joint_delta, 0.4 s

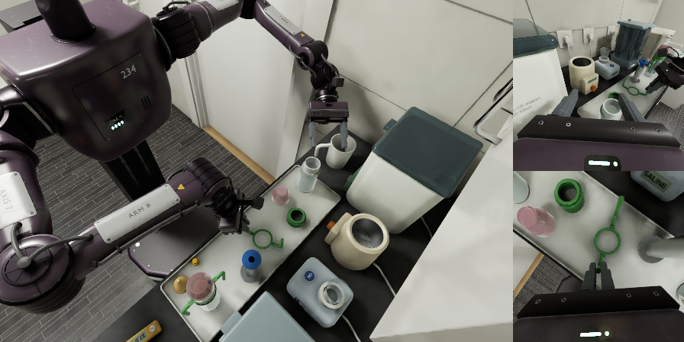R joints 85 19 -99 103 -67 -21 -44, 455 38 50, 26 20 -94, 57 -82 -2, 8. L joints 113 96 -126 105 -19 35 -115, 525 331 193, 58 -72 -38, -78 -63 0, 76. Torso joints 734. Base. Camera 654 -191 775, -33 45 -83, 79 62 2

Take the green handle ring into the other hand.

R502501502504496502504497 L500499500501499501508500
